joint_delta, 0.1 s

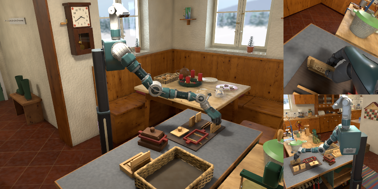R joints 35 14 13 43 -15 -44 54, 673 -411 868, 22 14 -96, 51 -86 -1, 6, tips 15 35 124, 24 56 126, 7 56 126, -10 41 63, -21 39 58. Torso joints 886. Base. Camera -170 -1648 1632, 22 91 -35, 97 -25 -4

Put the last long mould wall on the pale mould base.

R500500500500500500500494t501511496i499495498m500494497r500500497l501500497
